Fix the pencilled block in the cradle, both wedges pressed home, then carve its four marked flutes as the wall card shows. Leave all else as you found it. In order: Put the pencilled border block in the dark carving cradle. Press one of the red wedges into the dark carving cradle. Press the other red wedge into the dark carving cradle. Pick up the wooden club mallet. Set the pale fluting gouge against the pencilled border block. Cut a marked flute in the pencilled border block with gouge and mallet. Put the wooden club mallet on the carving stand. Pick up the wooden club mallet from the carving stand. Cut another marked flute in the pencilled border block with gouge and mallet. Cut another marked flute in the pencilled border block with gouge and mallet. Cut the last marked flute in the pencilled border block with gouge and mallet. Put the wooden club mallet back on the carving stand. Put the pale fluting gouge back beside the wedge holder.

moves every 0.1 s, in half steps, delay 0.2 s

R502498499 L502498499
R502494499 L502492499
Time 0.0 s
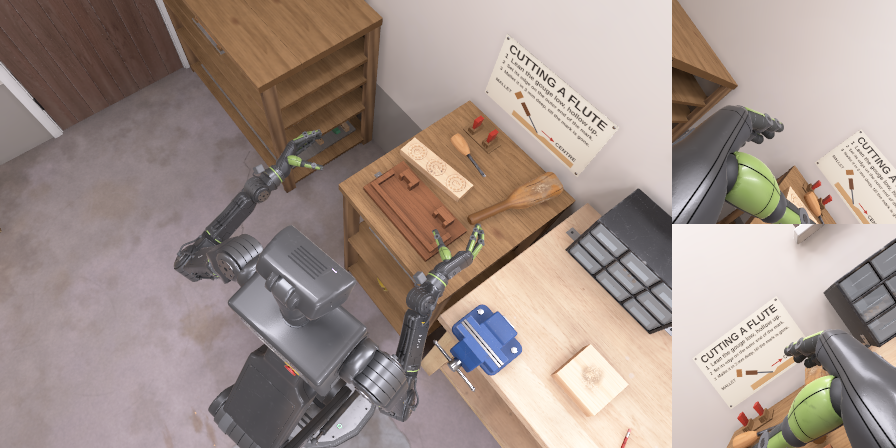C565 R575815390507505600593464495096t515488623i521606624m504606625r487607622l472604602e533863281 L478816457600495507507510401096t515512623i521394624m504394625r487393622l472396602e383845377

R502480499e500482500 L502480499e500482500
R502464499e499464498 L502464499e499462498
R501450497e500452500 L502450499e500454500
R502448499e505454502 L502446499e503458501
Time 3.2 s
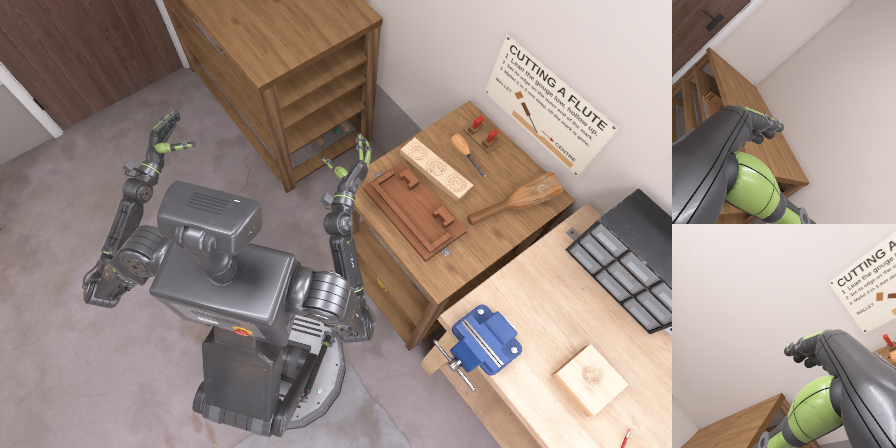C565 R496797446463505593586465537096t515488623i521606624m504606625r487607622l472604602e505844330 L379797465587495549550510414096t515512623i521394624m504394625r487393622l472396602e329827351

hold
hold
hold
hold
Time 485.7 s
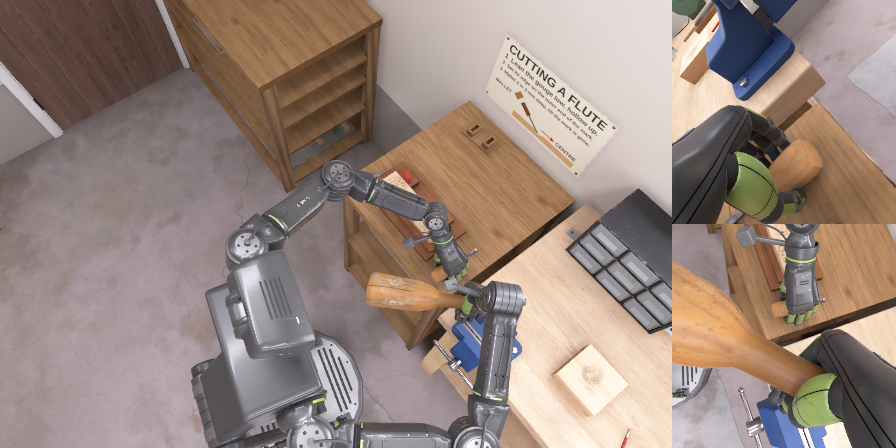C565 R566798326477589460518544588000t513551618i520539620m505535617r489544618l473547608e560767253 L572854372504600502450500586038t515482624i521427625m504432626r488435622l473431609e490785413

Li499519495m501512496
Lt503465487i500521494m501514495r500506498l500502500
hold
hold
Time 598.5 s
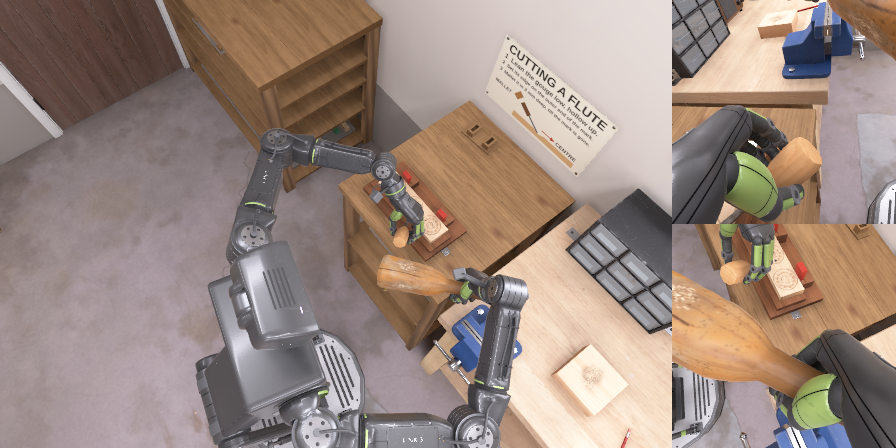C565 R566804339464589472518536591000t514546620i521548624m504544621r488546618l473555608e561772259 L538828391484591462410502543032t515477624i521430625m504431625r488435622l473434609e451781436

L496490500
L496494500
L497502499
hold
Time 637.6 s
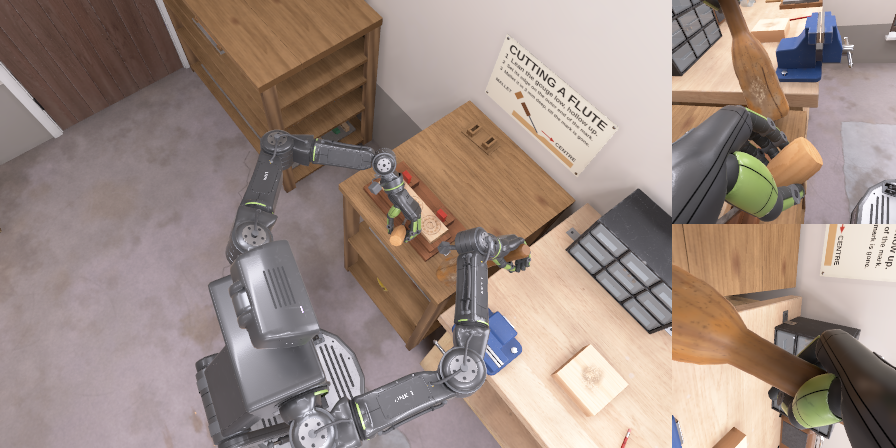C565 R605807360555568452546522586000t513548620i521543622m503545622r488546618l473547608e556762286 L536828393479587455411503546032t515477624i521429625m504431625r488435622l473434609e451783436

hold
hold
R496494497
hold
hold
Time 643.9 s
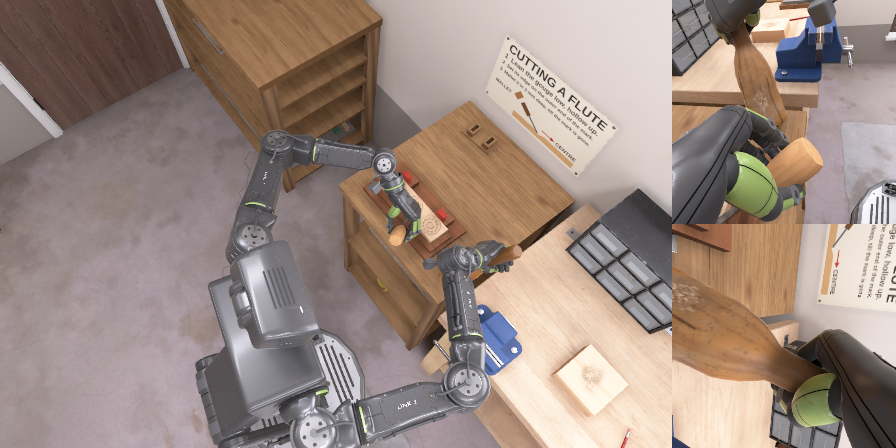C565 R599816363563570467534513593000t517550619i521555625m506547621r488545619l473556608e559767279 L536828393479587454411503546032t515477624i521430625m504431625r488435622l473434609e451783436

R477460478504506528500t504530480
R458466473503508535500l500499500e502478483
R444474467504510541500m500494497
R437480463505510543500t505529481i498470483r500501501
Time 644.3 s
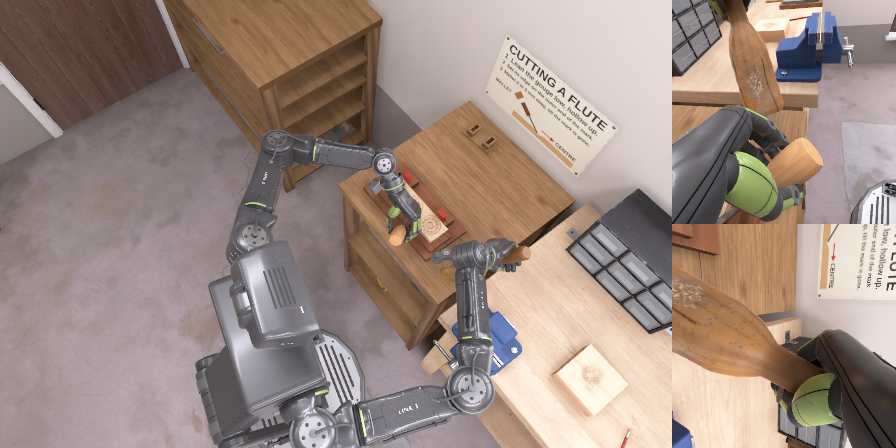C565 R599807359552578465536517592000t516550619i521555624m505546621r489544619l473555608e559762277 L536828393479587454411503546032t515477624i521430625m504431625r488435622l473434609e451783436

R435486464505510543500
R438486465505510543500l500499500
R441488466505510543500r500499500
R440490464504510541500i498470482
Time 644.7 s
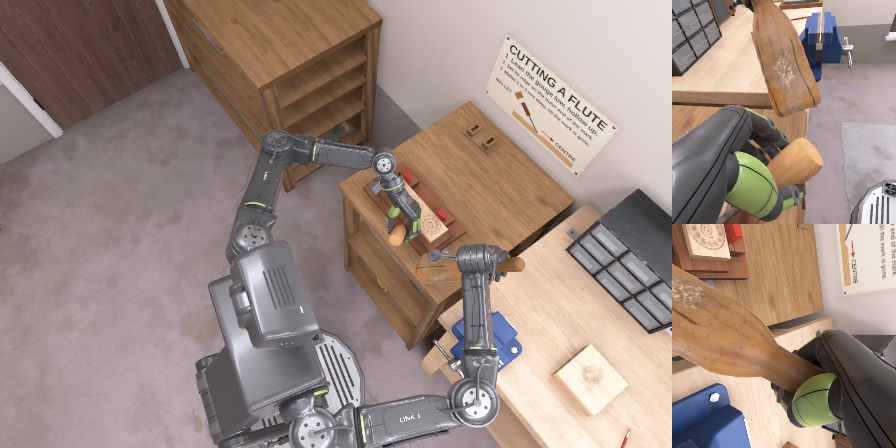C565 R586804352527589464536525590000t516550619i521554624m504546621r489545620l473554608e560760271 L536828393479587454411503546032t515477624i521430625m504431625r488435622l473434609e451783436

R440488464504510541500r500501500l501499500 L499492498499502498500
R441488466504510541500r499503501e504512473 L499488498496504497500
R444490467504510541500t505529482r500502500e503510471 L501488497496506497500
R449492468505510538500r500498499 L502494499
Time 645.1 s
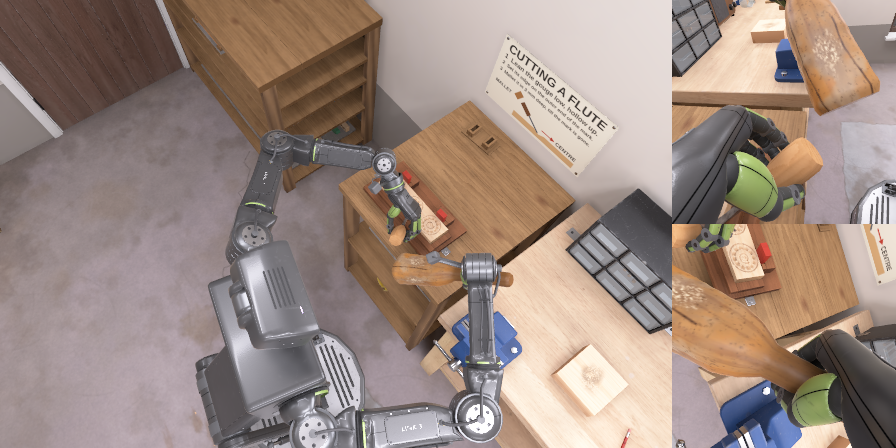C565 R572803345499594465534534588000t515550619i521554624m504546621r488544620l473553608e561763265 L536828393479587454412504547032t515477624i521430625m504431625r488435622l473434609e451783436

R463492477504506529500i498469482 L501502497499502498500
R476490486503504519500m501494497r501497499 L499502498
R489494492501502511500r501500500
Ri498468481r500501500 L499500498
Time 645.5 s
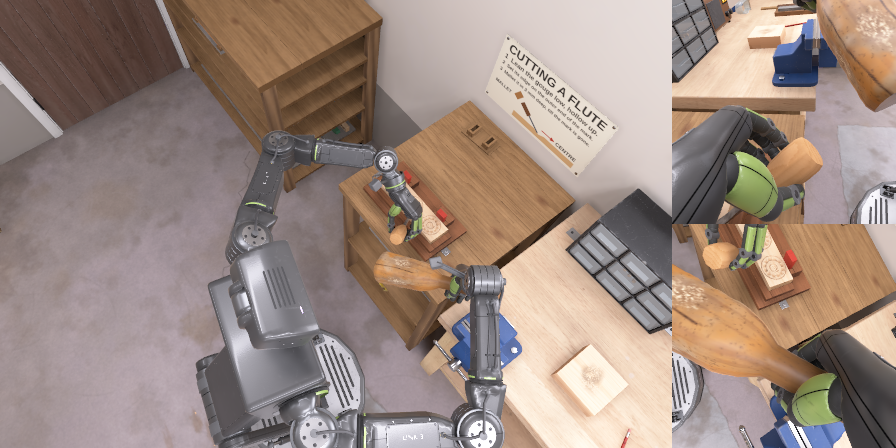C565 R561802339475591467531540586000t515550620i521554624m504546621r488544619l473553608e562765259 L537827393479586453413506549032t515477624i521430625m504431625r488435622l473434609e452783435

R499496498503500505500t502529481r500499500 L499498498
hold
R499494498506500506500
Rr499502501
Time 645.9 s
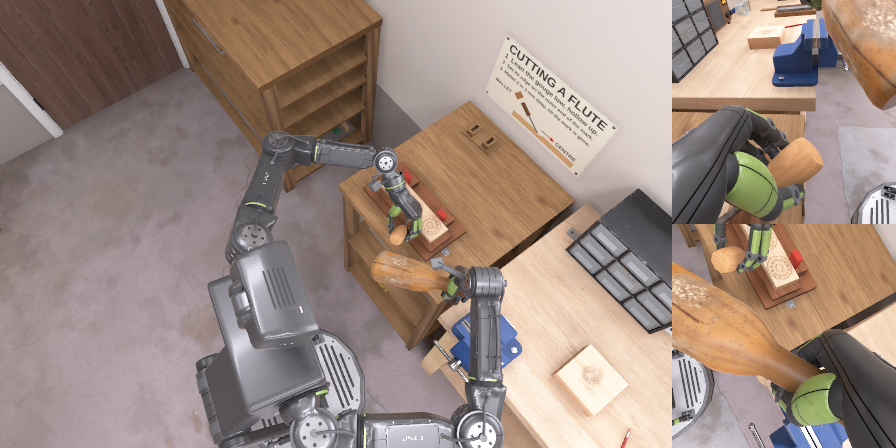C565 R560802339471590466530542586000t518549620i521555625m507545622r489544619l473553608e562765259 L537828393480586453413506549032t515477624i521430625m504431625r488435622l473434609e452783435

Rt502529482r499503501 L499498498
L500498500
Ri497467480
Rr500499500
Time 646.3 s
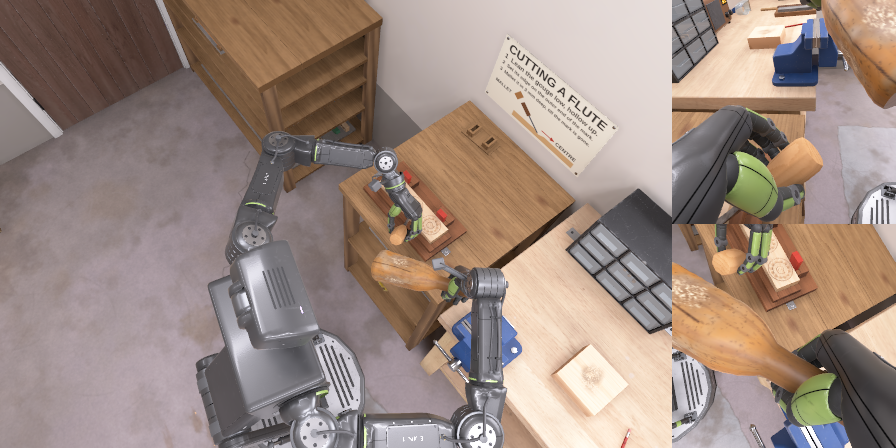C565 R560802339470590468530541586000t517549620i521555625m507545621r488544620l473553608e562766259 L537828393480586453413506549032t515477624i521430625m504431625r488435622l473434609e452783435

R498494496t501529482
hold
R500494496507496508500r500502501 L498494496501500502500
R503496494513490516500r500503501 L498490496500496504500
R507498492516486521500t501528483 L498488496500494504500
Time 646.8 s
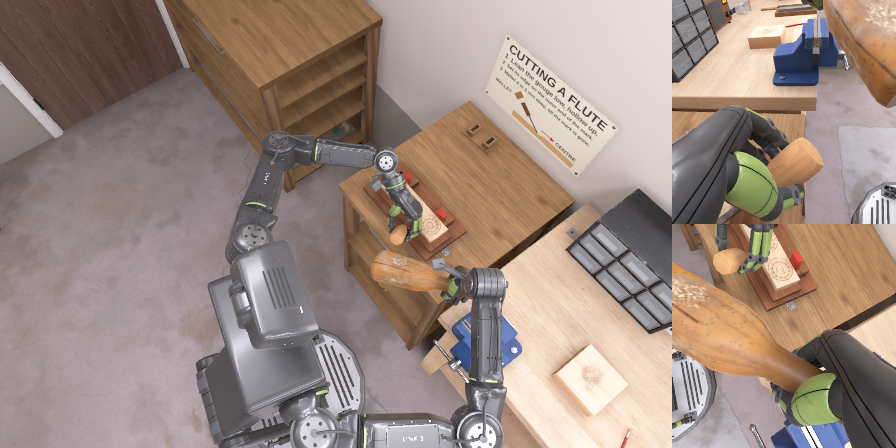C565 R560802339470590467530541586000t517549620i522555625m507545621r488544620l473553608e562766259 L537828393480586453413506549032t515477624i521430625m504431625r488435622l473434609e452783435

R505498493515486519500r500499499 L498492496500494504500
R502496495510490515500r501496498 L498498496
L496502497501498502500
Rt501529482 L497504499
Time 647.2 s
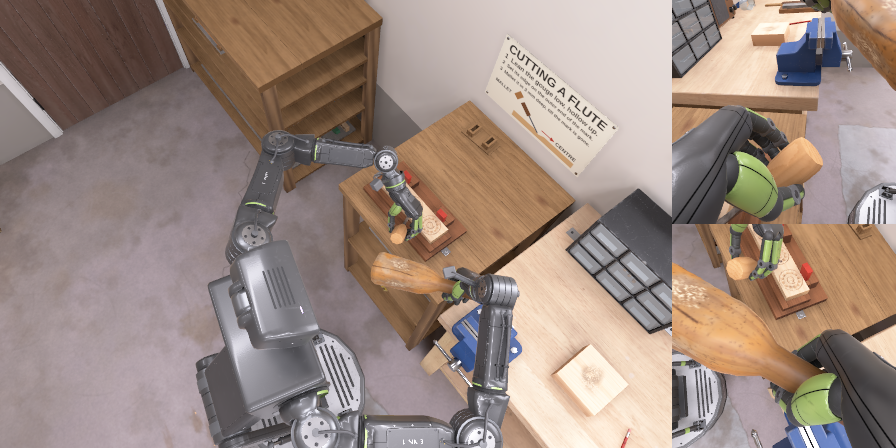C565 R561802338464589472518537591000t517549620i522555625m507545621r488547621l473553608e562770257 L537826393478585452411503546032t515477624i521430625m504431625r488435622l473434609e452783435

Ri497467479
hold
hold
R517526545503518494500 L498498496
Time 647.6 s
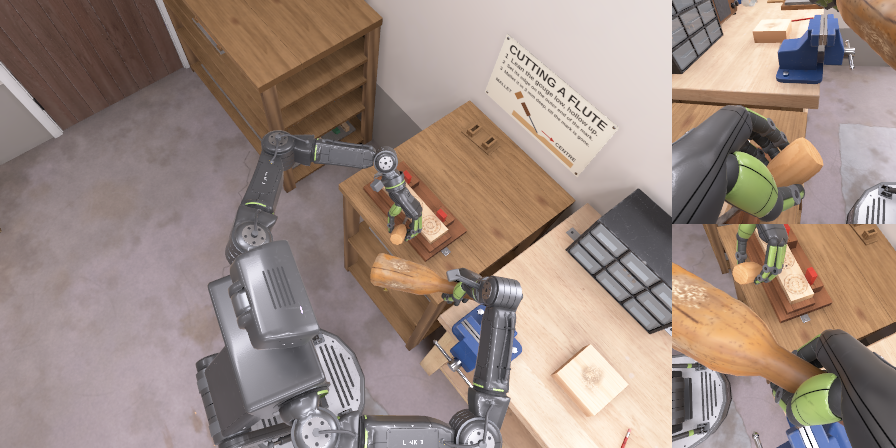C565 R561802338462588472515536592000t517549620i521555625m507545621r489543619l473553608e562770257 L537827393478585452411503545032t515477624i521430625m504431625r488435622l473434609e452783435

R537560594503538485500 L497498495
R547578620503546480500 L498500496
R538560595502536483500
R487476475504492507500
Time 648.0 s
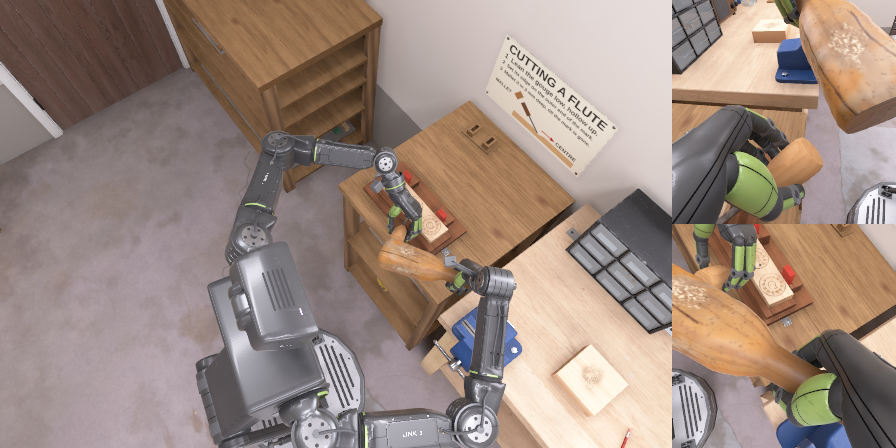C565 R566811351466591478534534588000t517549620i521554625m507545621r489543619l473553608e561772263 L537827393478585453411502545032t515477624i521430625m504431625r488436622l473434609e452783435

R441398361504454529500t506538472i498475486e514480399
R449406364503460523500t506537473e510476408
R473450433503480514500t505536474i498472485
Rt505535475i498471484
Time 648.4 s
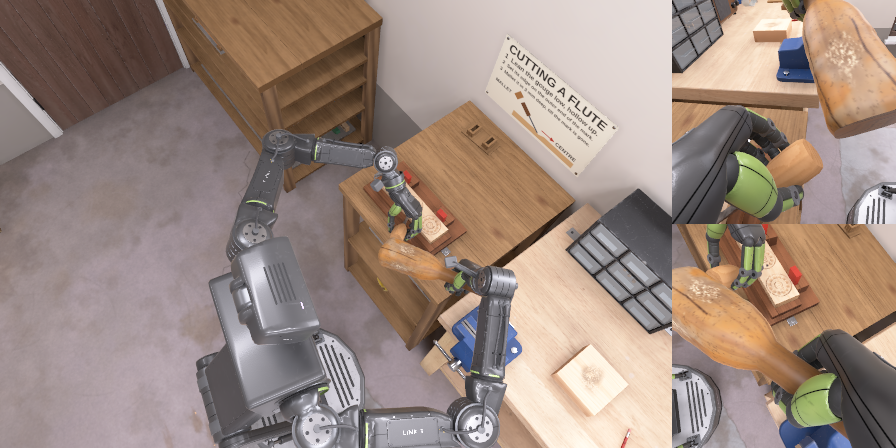C565 R562804342463589474521536591000t517548620i521555625m506544621r489543619l473553608e561772261 L537828393478585452411503545032t514478624i521430625m504431625r488435622l473434609e452783435

hold
R500496504
Rt505535476
hold
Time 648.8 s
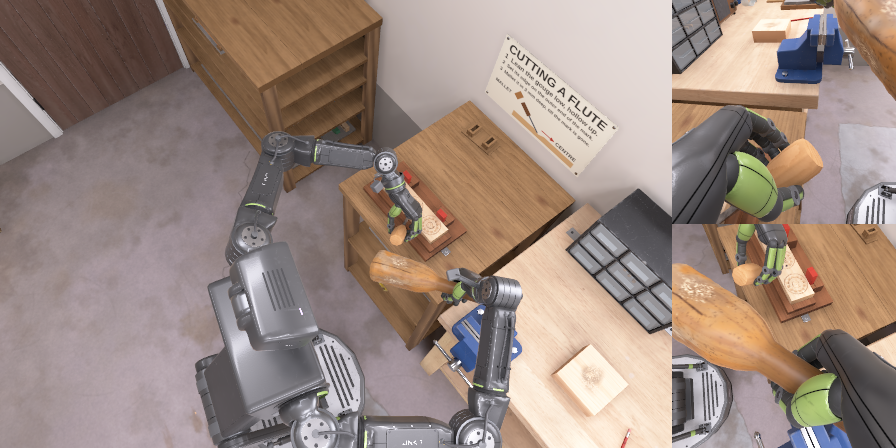C565 R561802339462588472516536592000t518549620i521555625m506544621r489543619l473553608e562770257 L537828393478585452411503545032t514478624i521430625m504431625r488435622l473434609e452783435

hold
R499492494 L497496495
R499494494 L497496495
hold
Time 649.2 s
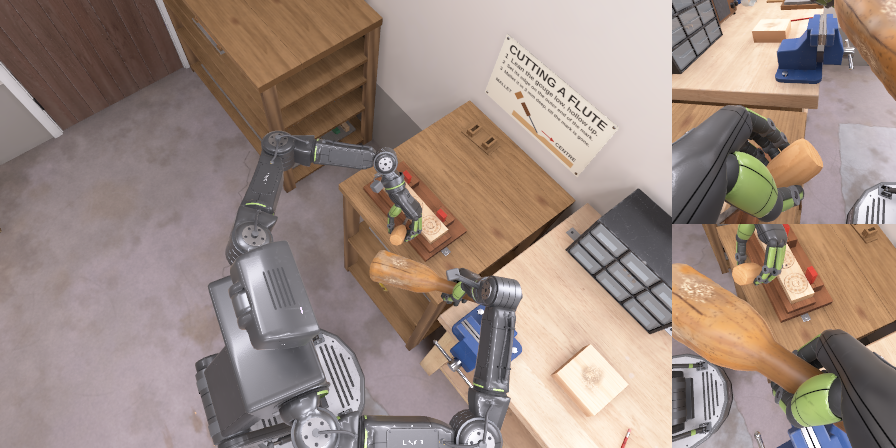C565 R560802338462588472516537592000t518549620i521555625m506544621r489543619l473553608e562770257 L537828393478585453411502545032t514478624i521430625m504431625r488435622l473434609e452783435

hold
hold
L496494497
L496492500
Rt504534476 L496494500
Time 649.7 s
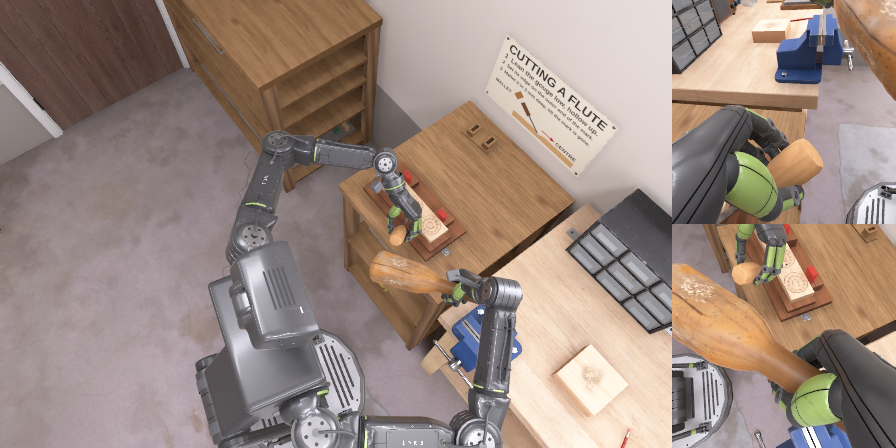C565 R560802338462588472516537592000t518549620i521555625m506544621r489543619l473553608e562770256 L536827392478585452411503545032t514478624i521430625m504431625r488435622l473434609e452783435

L497500499
L498502496
Lt506462486i500520494m500510497r500505499
hold
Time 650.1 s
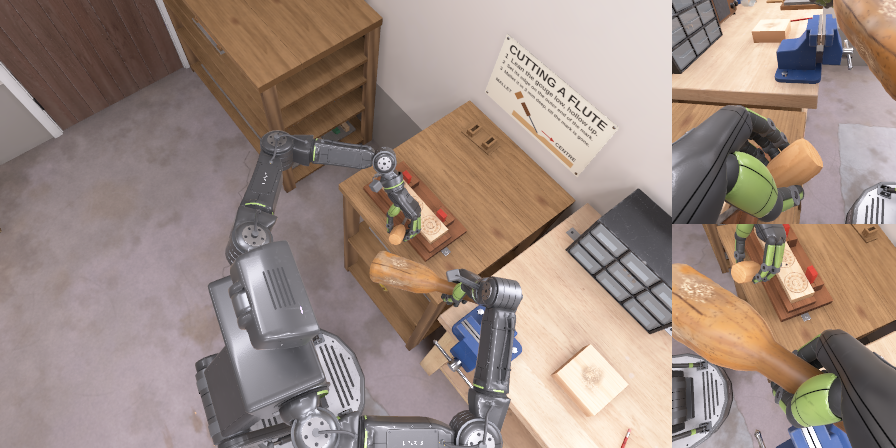C565 R560802338462588472516537592000t517549620i521555625m506544621r489543619l473553608e562770256 L536827393478585452411503545032t514478624i521430625m504431625r488435622l473434609e451783435

hold
Li499521493r500501499
hold
L500498500
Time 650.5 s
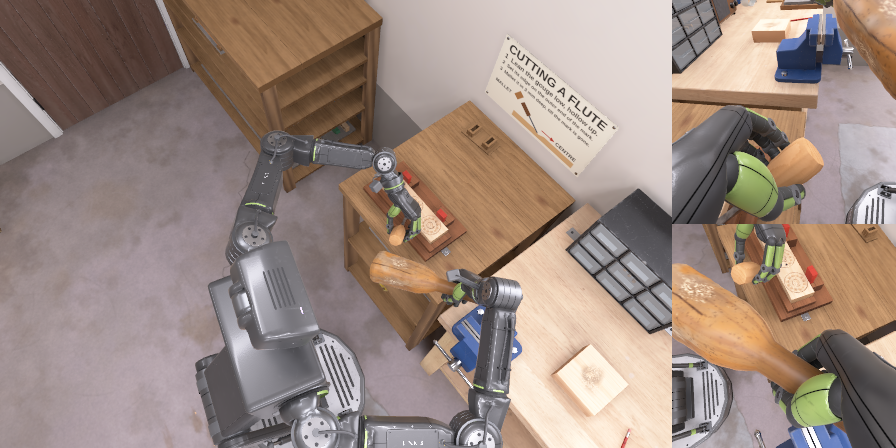C565 R560802338462588472516537592000t517549620i521555625m506544621r489543619l473553608e562770256 L536828393478585452411503545032t516478624i522430625m504431625r487436622l473434609e451783435

Lt504463486r500505499
hold
Rt503534477i497470483
Lt503463486r500502499
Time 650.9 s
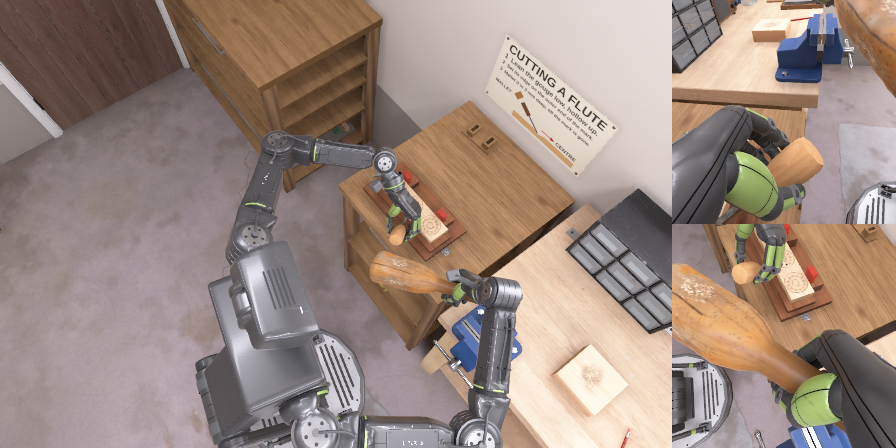C565 R560802338462588472516537592000t517549620i521555625m506544621r489543619l473553608e562770256 L536828393478585452411503545032t516478624i522430625m504431625r487436622l473434609e451783435

hold
L499494498
L501490497m500510496r501504499
L503494496
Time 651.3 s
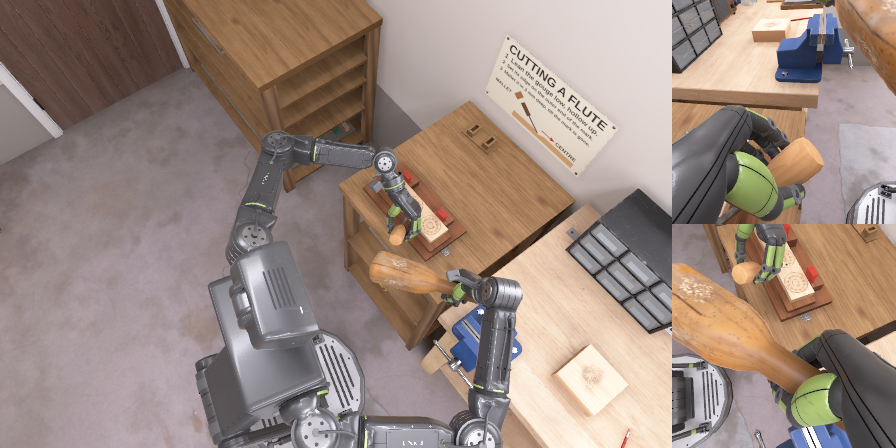C565 R560802338462588472516537592000t517549620i522555625m506544621r489543619l473553608e562770256 L536828393478585452411503546032t516478624i522430625m504431625r487436622l473434609e451783435

L502500495
L500502496
hold
hold
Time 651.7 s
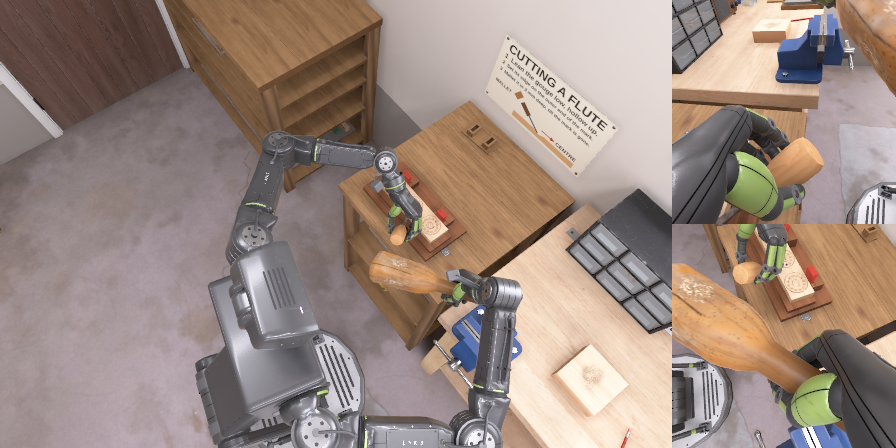C565 R560802338462588472516537592000t517549620i522555625m506544621r489543619l473553608e562770256 L537828393478585452411503545032t516478624i522430625m504431625r487436622l473434609e452783435

hold
R524528544510508497500
R548562593518520491500 L498500496
R555578616512532484500t503533478
R539560593508532485500
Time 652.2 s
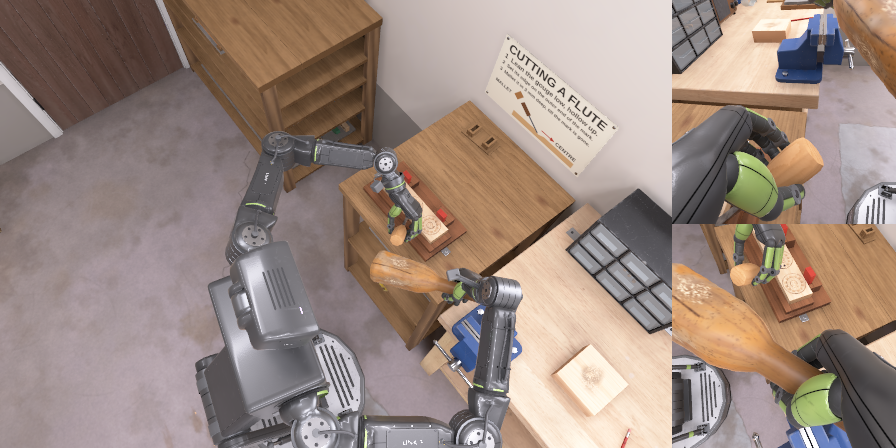C565 R562804341463589474518534592000t517549620i522554625m506544621r489543619l473553608e562771258 L537828393478585453411503545032t515478624i522430625m504431625r487436622l473434609e452783435

R488480477504492507500
R440400360503452530500t503534477l500499500
R448404362504456525500t503533478e508478414
R472454436505478513500e502488470
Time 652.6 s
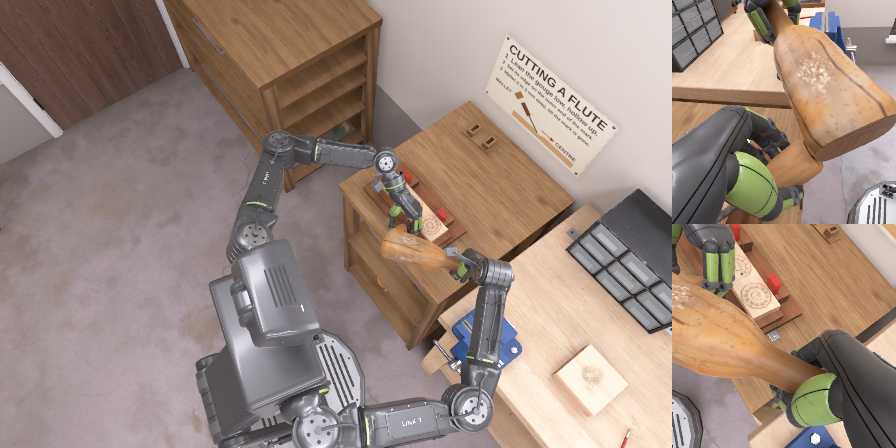C565 R568814356465592481529529591000t517549620i522554625m506544621r489543619l473553608e561775267 L537829394478585452411503545032t514478624i521430625m504431625r487435622l473434609e452784435

hold
R499496507
hold
Rl500499500
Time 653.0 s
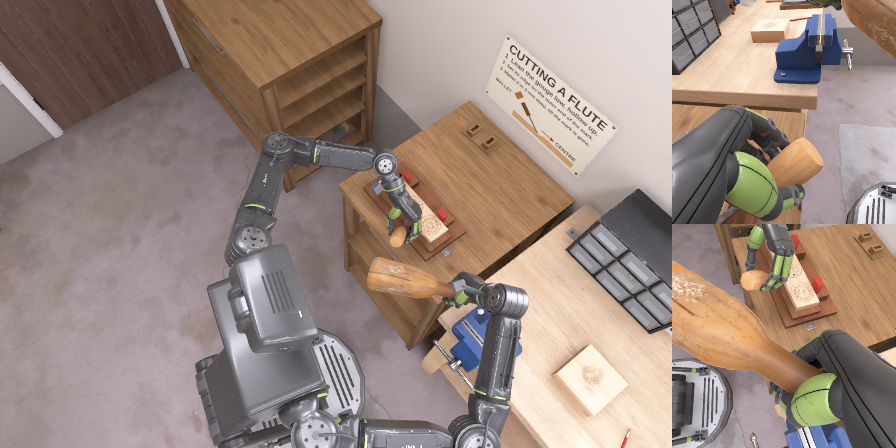C565 R561802337461589475508530595000t517549620i522554625m506544621r489543619l473552608e561772255 L537828392478585453411502546032t515478624i521430625m504431625r487436622l473434609e452783435

hold
R496492493503500505500
L497496495
L497496495
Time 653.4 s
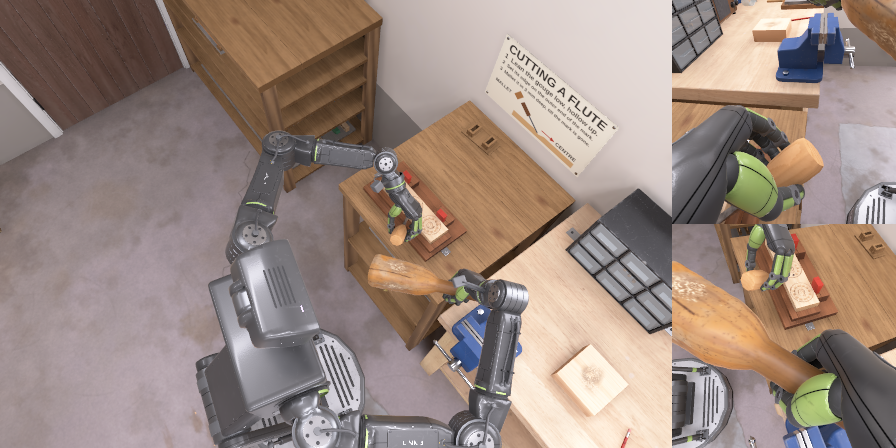C565 R562803338461588474508531595000t517549620i522554625m506544621r489543619l472551608e561772256 L537828393478585452411503545032t515478624i521430625m504431625r487436622l473434609e452783435

hold
hold
hold
L496492497
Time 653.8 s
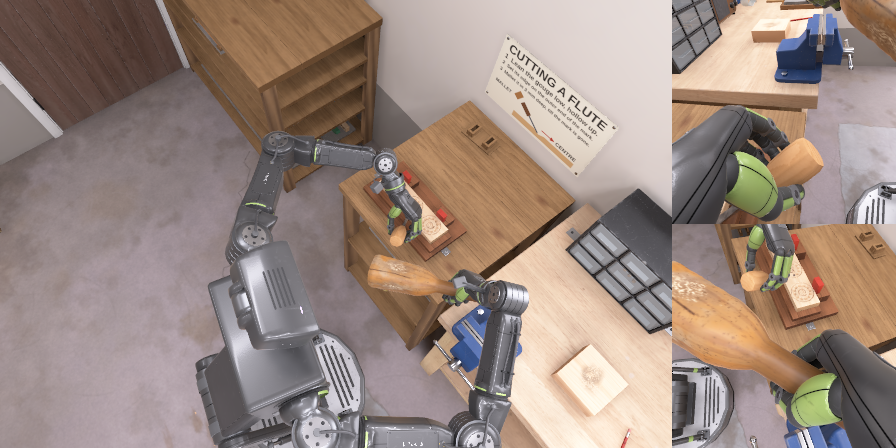C565 R562802338461588474508531595000t517549620i522554625m506544621r489543619l472551608e561772256 L537828392478585452411503545032t515478624i521430625m504431625r487436622l473434609e452783435

L497490499
L497494499
L497502499
hold
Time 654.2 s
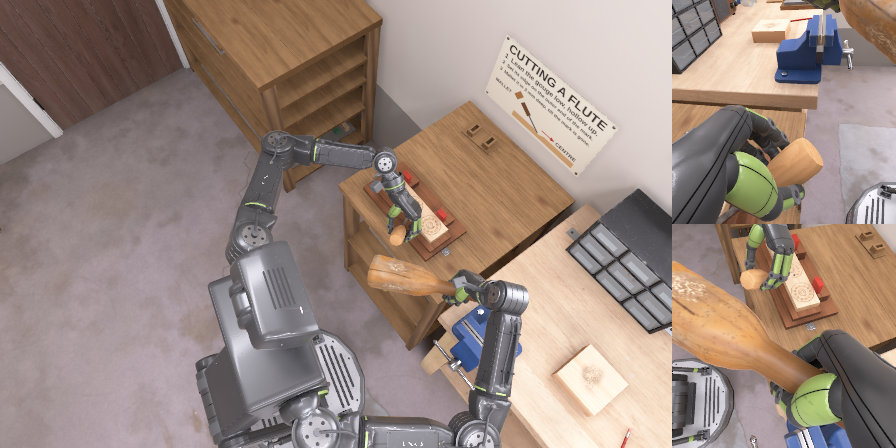C565 R561802338461588474508531595000t517549620i522554625m506544621r489543619l472551608e561772256 L536827393478585452411502545032t515478624i521430625m504431625r487436622l473434609e452783435

Rt503532479i497470482l501499500
hold
hold
hold
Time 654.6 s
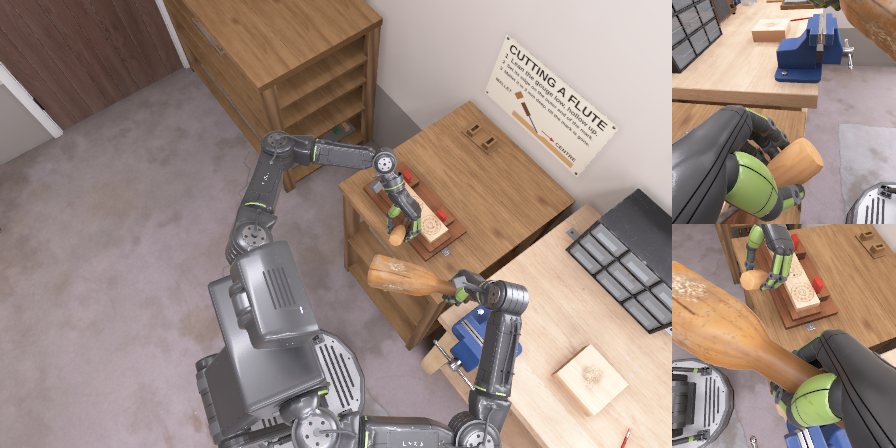C565 R561802338461588474508531595000t517549620i521554625m506544621r489543619l473550608e561772256 L536828393478585452411503545032t515478624i521430625m504431625r487436622l473434609e451783435

hold
L499498498
L500498500
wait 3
R519528540500526491500 L498498496
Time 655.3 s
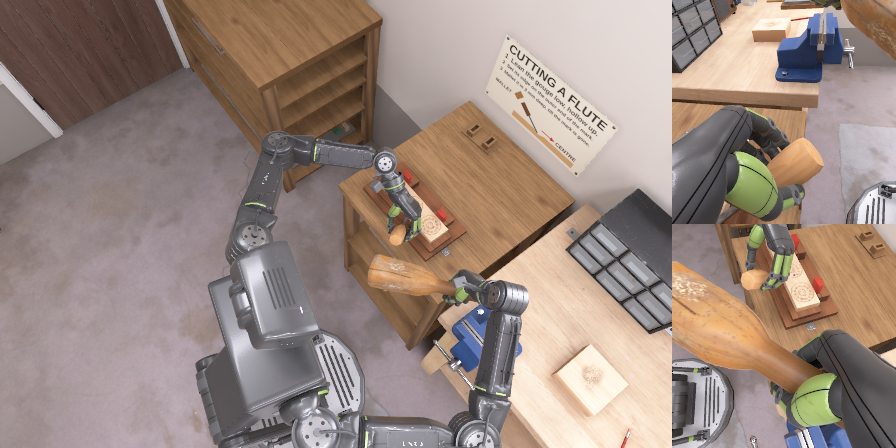C565 R562802338461588474508531595000t517549620i521555625m506544621r489543619l473550608e561772256 L536828393478585453411503545032t515478624i521430625m504431625r487436622l473434609e452783435

R538560584499550480500 L498500496
R547576609499554478500t502532480i497470482
R538558591502540483500 L499500498
R487478475504494507500t502532479
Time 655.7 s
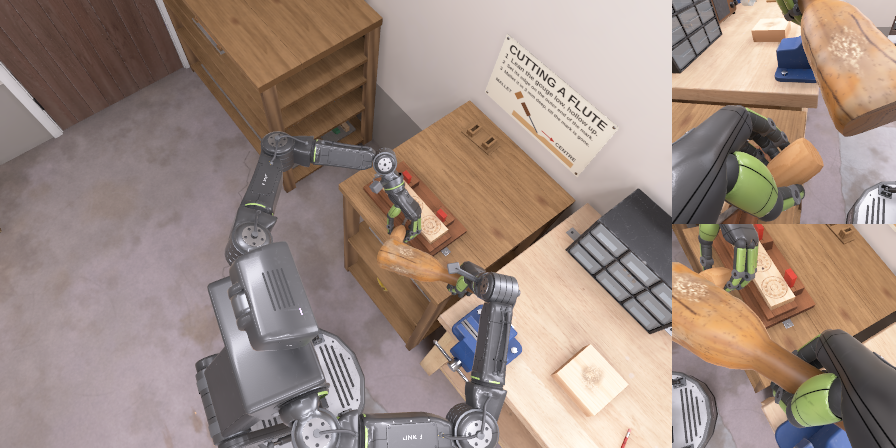C565 R567811349465592481531531590000t517549620i521554625m506544621r489543619l473550608e561773261 L536828393478585453411502545032t515478624i521430625m504431625r487436622l473434609e452783435

R444402362504454528500t503533478l501499500
R449408364503458523500t502532479l500499500e505480409 Lt504463486r501506498
R474456435503478514500i497469481
R493488488l500499500
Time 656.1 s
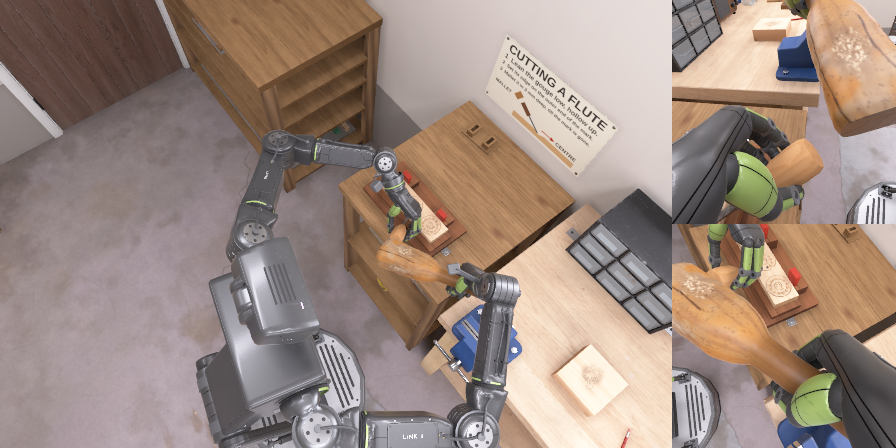C565 R563805340463590476519533593000t517548620i521554625m506543620r489543619l473549609e561773258 L537829393478585452411503546032t514478624i521430625m504431625r487435622l473434609e452783435

R498496505501500506500i497469482
Rl501500500
R499494498l500501500
hold
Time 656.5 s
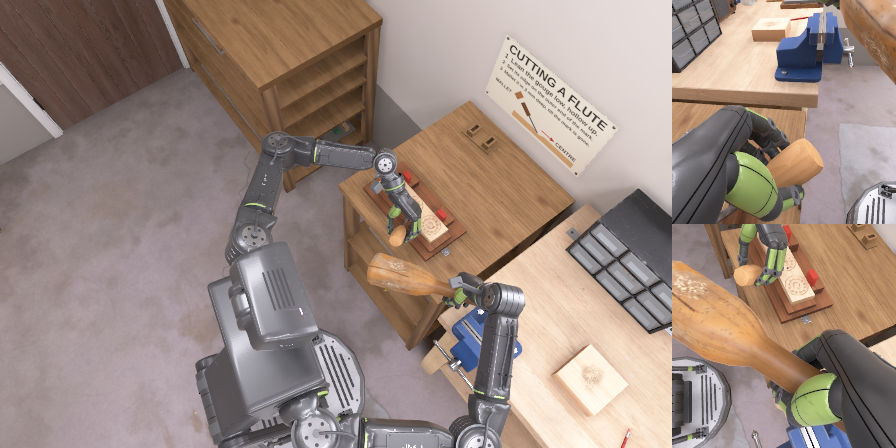C565 R561803337461589474514533593000t517549620i521555625m506543620r489543619l472548609e561772254 L536829393478585452411502545032t514478624i522430625m504431625r487436622l473434609e452784435

hold
L497496495
L497496495
hold
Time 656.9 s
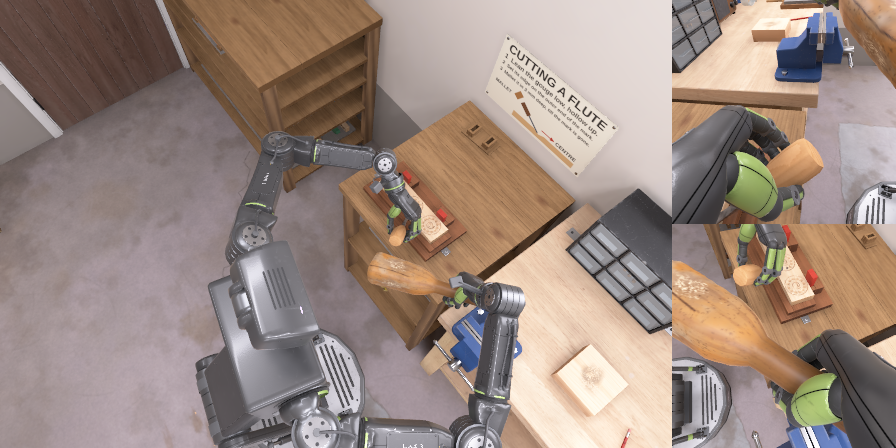C565 R561803336461589474514533593000t517549620i521555625m506543620r489543619l472549609e561772254 L536828393478585453411503545032t514478624i521430625m504431625r487436622l473434609e452783435

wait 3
Rt501531480i497469481
hold
Lt505462485m500509497
hold
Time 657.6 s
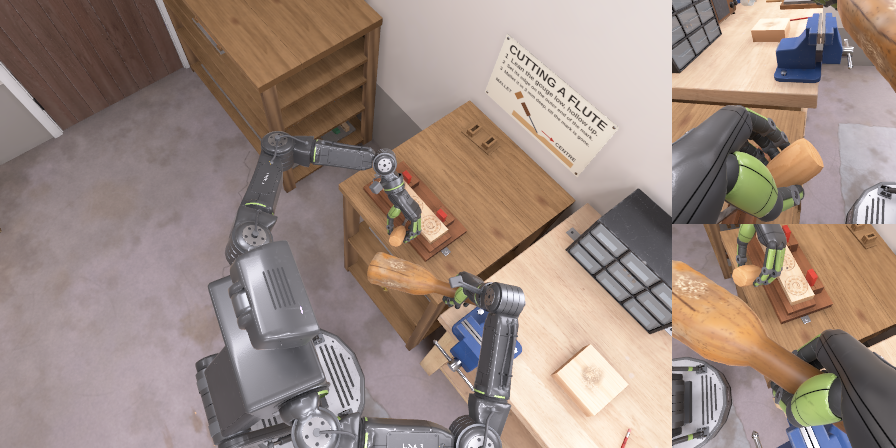C565 R561803336461589474514533593000t517549620i521555625m506543620r489543619l472549609e561772254 L536828392478585452411503545032t514478624i521430625m504431625r487436622l473434609e451783435

hold
hold
hold
R498494501
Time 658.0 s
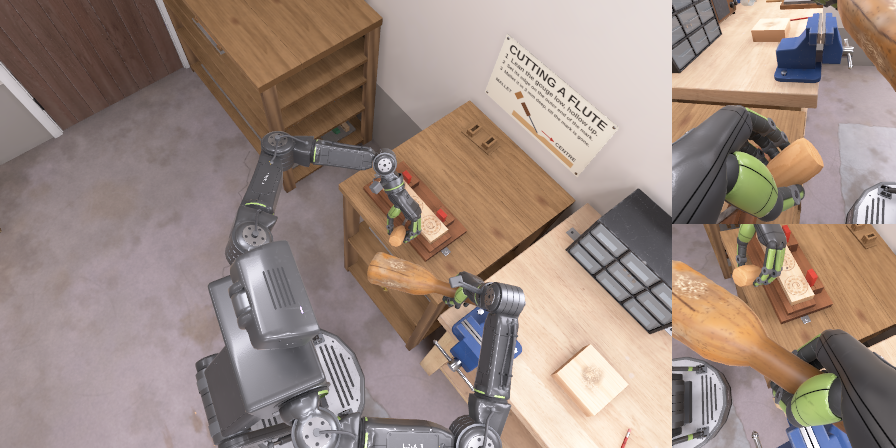C565 R561803337461589474514533593000t517549620i522554624m506543620r489543619l472549609e561772254 L536828392478585452411503545032t515478624i522430625m504431625r487436622l473434609e451783435

hold
R500496500
hold
hold
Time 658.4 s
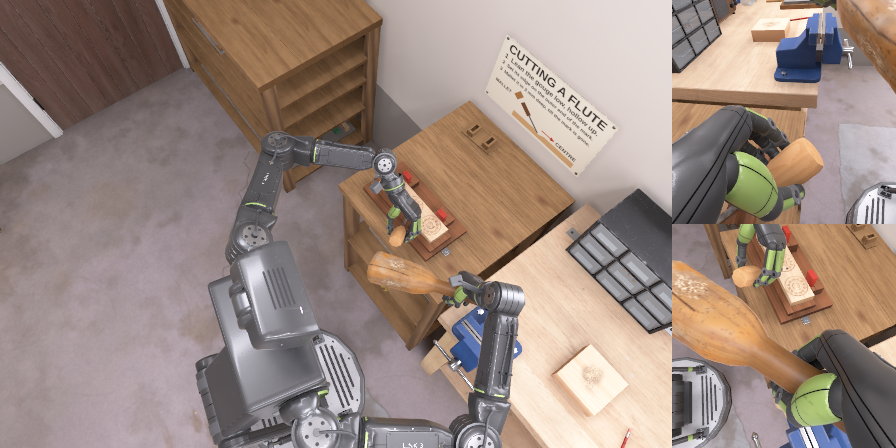C565 R561803337461589474514533593000t517549620i522554624m506543620r489543619l472549609e561772254 L536828392478585452411503545032t515477624i522430625m504431625r487436622l473434609e451783435

R499492498
R504488498506496506500 L498492496
R511486499507492508500 L498490496
R511486499505492509500 L499494498
R509488500504494507500 L499502498
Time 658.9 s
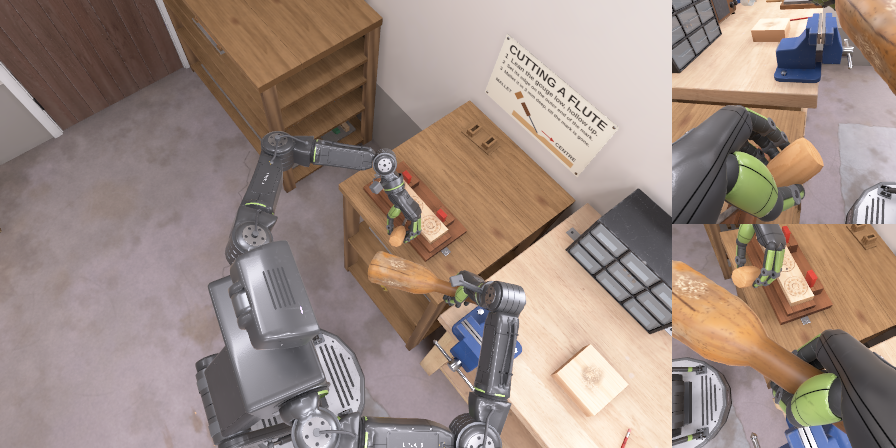C565 R562803337461589475513533594000t517549620i522554624m506543620r489543619l472549609e561772255 L536828392478585452411502545032t515477624i522430625m504431625r487436622l473434609e451783435

R504490498503496505500
R501492497503498505500 Lt503463485
hold
R498494496
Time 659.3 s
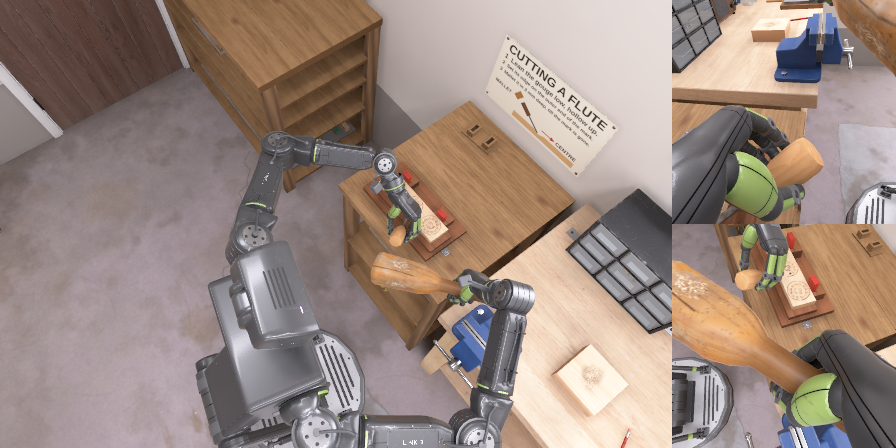C565 R564801338460588473508532594000t517549620i522554624m506543620r489543619l472549609e562771257 L536828392478585452411503545032t515477624i522430625m504431625r487436622l473434609e451783435

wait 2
Rt501530481i497468481 L499498498
L498498501
hold
L499498498
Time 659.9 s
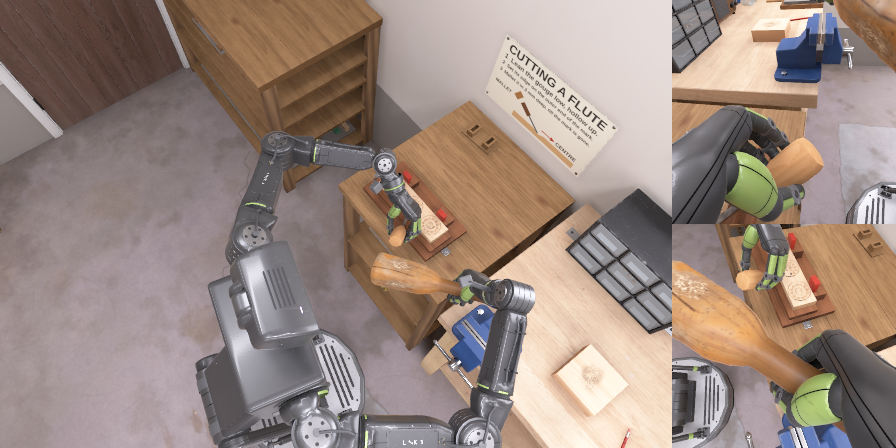C565 R564801337460588473507532594000t517549620i522554624m506543620r489543619l472549609e562771257 L536828392478585453411503545032t515477624i522430625m504431625r487436622l473434609e451783435

hold
hold
R512532539505522493500
R524570582508542482500 L498498496
R535584606506548478500l501500500
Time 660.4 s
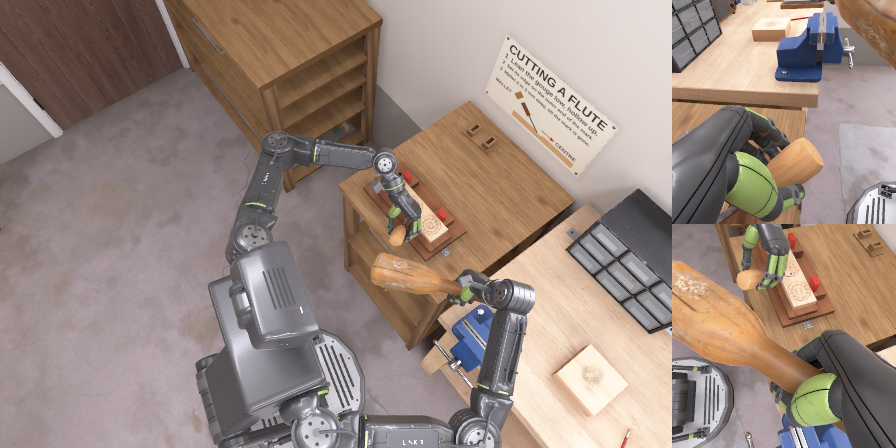C565 R565802338461588474509532594000t517548620i521554625m506543620r489543619l472549609e562771257 L536828393478585453411503545032t515477624i522430625m504431625r487436622l473434609e452784435

R532558589505538484500i497468480
R487478475505492509500 L497496495
R442404363504452529500t501531481l501499500e509478407
R449408364504454525500e505476413
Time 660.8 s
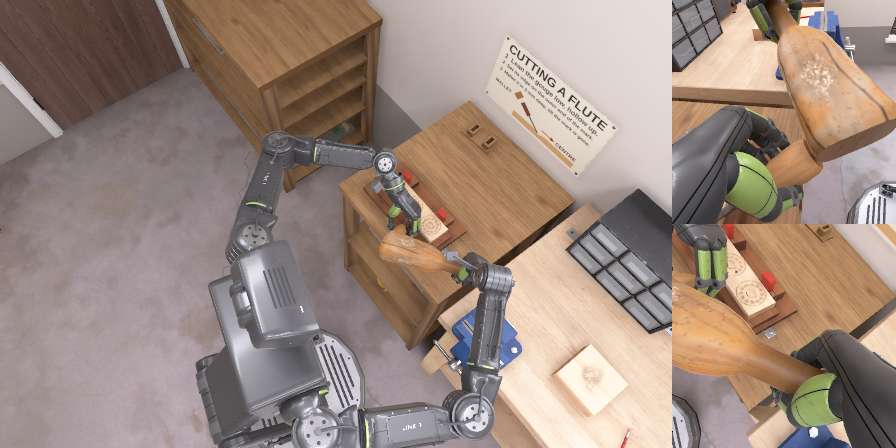C565 R570817357467593485536527589000t517548620i522553624m506543620r489543619l472550609e561776267 L536829394478585453411503545032t513478624i521430625m504431625r487435622l473434609e451784435

R472454436503478514500e500490470
Rl500501500e500502504
hold
hold
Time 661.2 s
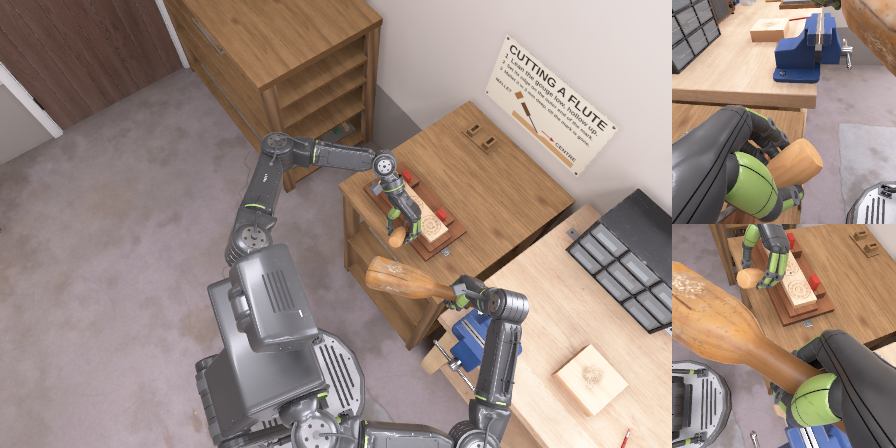C565 R562803335461589477510529595000t517548620i522554624m506543620r489543619l473549609e561772252 L536828391478586453411502546032t514478624i522430625m504431625r487435622l473434609e451784435

Rl501500500
hold
hold
R497492495 L497496495
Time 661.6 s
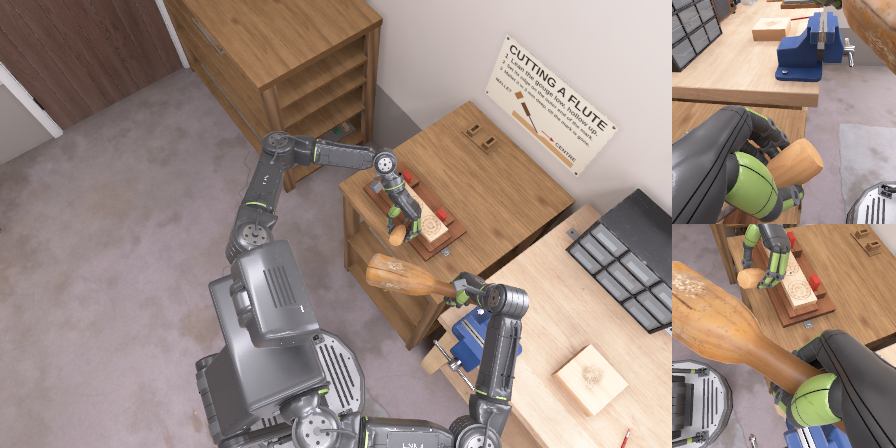C565 R562803337461589476510530595000t517548620i521554624m506543620r489543619l473549609e561773253 L536829393478585452411503545032t514478624i522430625m504431625r487435622l473434609e451784435

R497492495 L497498495
L497498495
hold
hold
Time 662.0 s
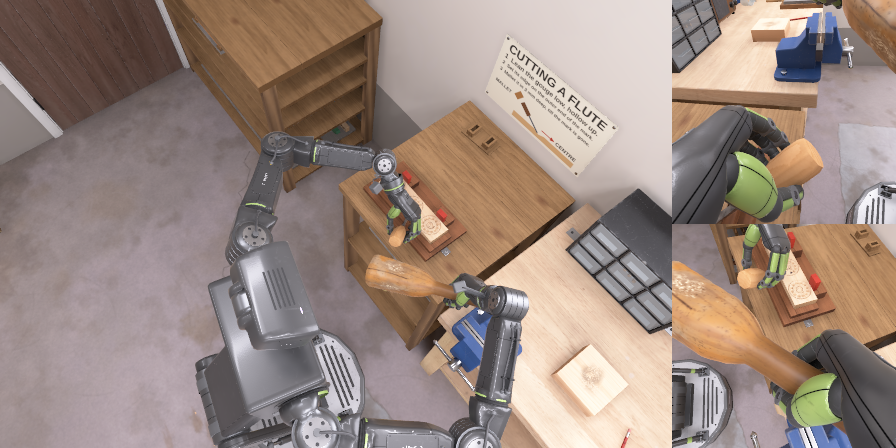C565 R562803336461589476510530595000t517548620i521554624m506543620r489543619l473549609e561772253 L536829392478585453411503545032t514478624i522430625m504431625r487435622l473434609e451784435

R507490501503498505500 L500490500498498501500
R515486503501498506500 L501484502495498503500
R516484505501498506500 L504484503493498504500
R513486502501498506500 L504490503496498505500t505463486m501509497
L500498500e509494500
